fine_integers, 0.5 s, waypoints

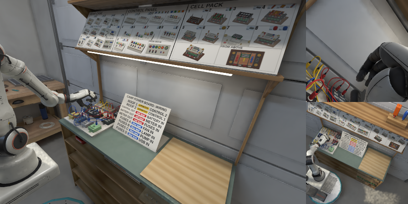R 589 157 179, 62 -22 -75, 77 -3 64, 9, tips 24 45 154, 25 89 157, 9 61 105, -14 57 94, -30 55 84. Base. Camera 6 -764 662, 77 49 -40, 56 -83 6
58929,15652,17885,18417,16503,4386,919,2411,4488,15450,2466,8928,15665,907,6146,10532,-1394,5653,9443,-2996,5534,8441,0,0,0

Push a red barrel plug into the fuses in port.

50010,19706,23420,14456,17244,-739,965,2405,4481,15450,2448,8954,15690,900,6169,10569,-1398,5639,9442,-3024,5543,8404,-4,6,0
